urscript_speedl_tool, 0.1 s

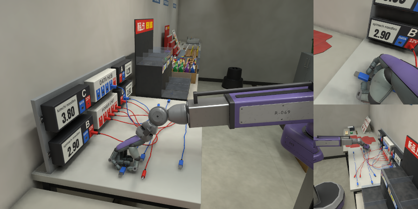R -104 505 588, -4 89 -45, -97 7 22, 9, tips 18 28 104, 18 67 105, 6 36 87, -8 31 78, -18 33 70. Base. Camera 1354, 1 39 92, 100 -2 0

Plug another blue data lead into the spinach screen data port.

speedl(in_tool([0.000, 0.000, 0.000, 0.00, 0.00, 0.00]), a=5)
rq_move(231)
set_thumb([0.000, 0.010, 0.000])
set_index([0.000, 0.000, 0.000])
set_middle([0.000, 0.000, 0.000])
set_ring([0.000, 0.000, 0.000])
set_little([0.000, 0.000, 0.000])
set_base([0.000, 0.000, 0.00])
